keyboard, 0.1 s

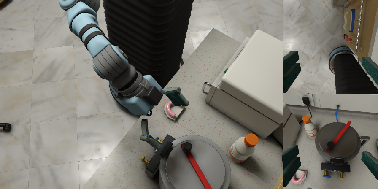R 77 686 273, 62 71 -34, -48 0 -87, 120. L 601 751 862, 0 100 0, -60 0 -80, 120. Camera 950, 0 88 47, 100 0 0

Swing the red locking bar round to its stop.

R> d4 f8 s2 x26
